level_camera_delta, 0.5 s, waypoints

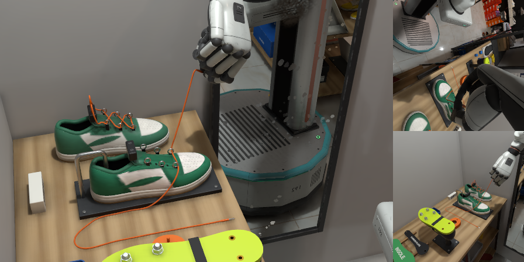R 10 680 1060, -58 82 0, 43 30 -85, 0, tips 26 57 155, 28 73 157, 9 64 89, -15 60 79, -31 60 72. Base. Camera 918, 0 62 78, 100 0 0

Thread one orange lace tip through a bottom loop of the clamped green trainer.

R505510489453559485500t501512494i501490494m500500500r500500500l501500500 B500500500
